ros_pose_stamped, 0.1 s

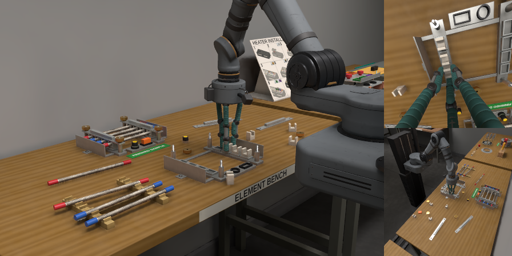R 539 -94 33, 0 1 -100, -49 87 1, 22. Base. Camera -299 936 487, 66 -69 -29, -72 -69 -1
pose: {position: {x: 0.5388, y: -0.0944, z: 0.0328}, orientation: {x: -0.253, y: 0.967, z: 0.004, w: 0.003}}
gripper: {position: 0.0220}
base: {forward: 0.0000, left: 0.0000, turn_left: 0.000}

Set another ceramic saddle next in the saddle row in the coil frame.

pose: {position: {x: 0.5388, y: -0.0944, z: 0.0310}, orientation: {x: -0.253, y: 0.967, z: 0.004, w: 0.003}}
gripper: {position: 0.0132}
base: {forward: 0.0000, left: 0.0001, turn_left: 0.000}
